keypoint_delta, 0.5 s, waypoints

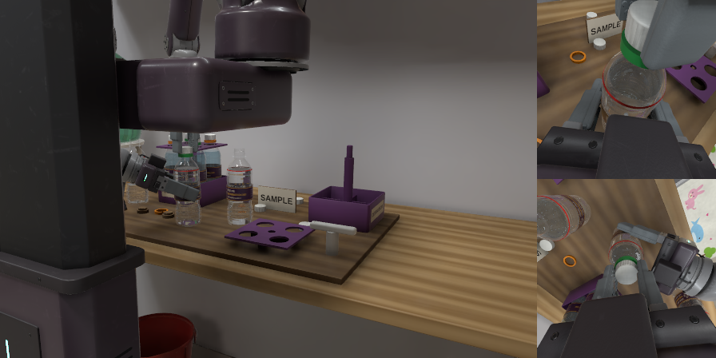R -187 121 961, 0 100 -1, -76 -1 -64, 30. L -178 224 963, 88 42 23, 26 -1 -97, 60. Base. Camera 315, 0 20 98, 100 0 0

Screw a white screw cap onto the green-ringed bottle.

R500500500511501511488501492 L501500499498500504500500496 B500500500
